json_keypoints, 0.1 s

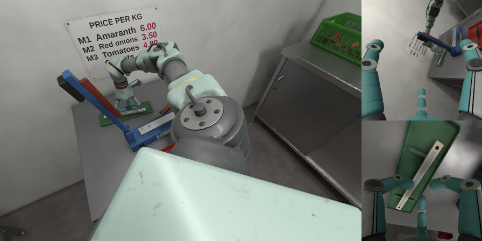R 485 -571 57, 0 0 -100, -55 84 0, 32, tips 0 -24 133, 21 12 132, -21 12 133. L 458 45 444, -9 -99 -7, -91 11 -41, 142, tips 0 82 147, 71 -41 147, -71 -41 147. Base. Head -73 51. Camera 49 -74 694, 19 -60 -77, -95 -30 0
{"right": {"points": [484.9, -571.0, 176.9, 499.6, -592.4, 56.9, 471.2, -549.0, 56.9], "thumb": [0.0, -24.1, 132.6], "index": [20.7, 11.8, 132.5], "middle": [-20.8, 12.0, 132.5]}, "left": {"points": [469.1, 164.0, 452.6, 384.6, 54.0, 411.0, 531.4, 35.7, 477.3], "thumb": [0.0, 82.0, 146.6], "index": [71.1, -41.1, 146.5], "middle": [-71.1, -41.0, 146.5]}, "base": [0.0, 0.0, 0.000], "head": [-1.267, 0.884]}

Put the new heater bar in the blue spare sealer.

{"right": {"points": [485.1, -571.3, 173.9, 499.8, -592.9, 53.9, 471.3, -549.4, 53.8], "thumb": [0.0, -23.6, 132.6], "index": [20.2, 12.3, 132.3], "middle": [-20.9, 12.1, 132.4]}, "left": {"points": [469.6, 164.1, 452.2, 385.2, 54.0, 410.6, 531.9, 35.7, 476.9]}}
